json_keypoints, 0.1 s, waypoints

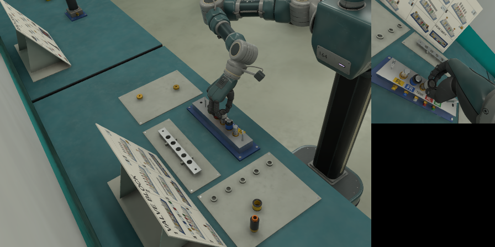R 453 -131 894, 0 0 -100, 100 1 0, 20, tips 16 28 124, 24 63 125, 6 62 125, -10 43 56, -22 42 51. Base. Camera 957 577 1733, -31 -63 -71, -84 54 -11
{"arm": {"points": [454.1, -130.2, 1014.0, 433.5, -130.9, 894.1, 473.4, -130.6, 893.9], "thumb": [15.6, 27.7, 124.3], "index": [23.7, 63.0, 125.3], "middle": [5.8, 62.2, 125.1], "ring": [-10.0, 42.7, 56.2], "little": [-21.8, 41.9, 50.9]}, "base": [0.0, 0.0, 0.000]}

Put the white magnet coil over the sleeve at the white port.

{"arm": {"points": [453.2, -130.4, 1004.1, 440.7, -130.8, 884.0, 466.4, -130.4, 884.1], "thumb": [16.2, 39.7, 121.3], "index": [23.3, 56.0, 123.3], "middle": [6.5, 58.8, 124.2], "ring": [-10.6, 42.1, 55.7], "little": [-21.2, 40.9, 51.6]}, "base": [-0.8, -0.6, -0.001]}
